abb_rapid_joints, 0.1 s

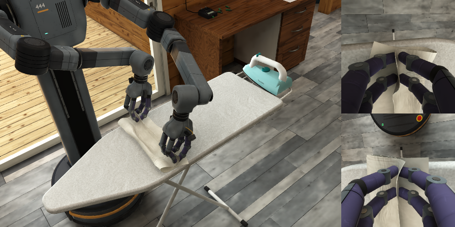R joints 85 -2 -115 96 86 -81 14, 438 138 913, -2 -26 -97, 6 96 -26, 0, tips 23 -7 176, 22 6 176, -22 6 176, -22 -9 177. L joints 64 26 -72 47 -97 75 -77, 743 115 913, -2 -26 -97, -7 -96 26, 0, tips 24 8 176, 22 -10 178, -22 -9 177, -22 9 177. Torso joints 777. Camera 1505 -376 1865, -65 42 -63, 60 80 -8
T_ROB_R: MoveAbsJ [85.5,-2.1,-114.5,96.4,86.2,-81.0,13.9], vmax, fine, tool0;
T_ROB_R: g_MoveTo 0.0;
T_ROB_R: Set_thumb [23.5,-7.1,176.3];
T_ROB_R: Set_index [22.1,5.6,176.0];
T_ROB_R: Set_middle [-22.1,6.0,176.4];
T_ROB_R: Set_ring [-22.1,-9.1,176.9];
T_ROB_L: MoveAbsJ [63.6,25.6,-71.8,47.2,-96.7,74.9,-77.3], vmax, fine, tool0;
T_ROB_L: g_MoveTo 0.0;
T_ROB_L: Set_thumb [24.2,8.1,176.5];
T_ROB_L: Set_index [22.1,-10.0,178.1];
T_ROB_L: Set_middle [-22.1,-8.6,176.6];
T_ROB_L: Set_ring [-22.1,9.2,177.4];
Set_torso [777.4];

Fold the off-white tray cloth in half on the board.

T_ROB_R: MoveAbsJ [84.1,-4.5,-114.1,92.9,86.6,-81.4,14.9], vmax, fine, tool0;
T_ROB_R: Set_thumb [22.1,25.2,156.6];
T_ROB_R: Set_index [22.1,-36.4,146.4];
T_ROB_R: Set_middle [-22.1,-37.0,145.1];
T_ROB_R: Set_ring [-22.1,36.4,145.1];
T_ROB_L: MoveAbsJ [63.3,25.3,-71.9,46.1,-96.4,75.0,-80.2], vmax, fine, tool0;
T_ROB_L: Set_thumb [22.0,-24.8,156.1];
T_ROB_L: Set_index [22.1,39.1,144.1];
T_ROB_L: Set_middle [-22.1,34.9,146.1];
T_ROB_L: Set_ring [-22.1,-37.7,144.8];
